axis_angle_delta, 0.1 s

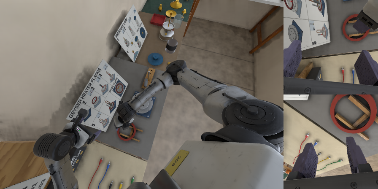R 335 -2 1000, 1 38 -92, -35 -86 -36, 52. L 407 104 1144, 17 -41 -90, -98 -16 -12, 94. Base. Head -44 69. Camera 200 -39 1685, 26 -25 -93, -70 -71 0

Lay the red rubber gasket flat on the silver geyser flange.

right position: -1.4 0.9 -1.2; rotation: -0.06 -0.39 0.92 17.6; gripper: 3.4
left position: 0.0 0.0 0.0
base: 0.0 0.0 0.0
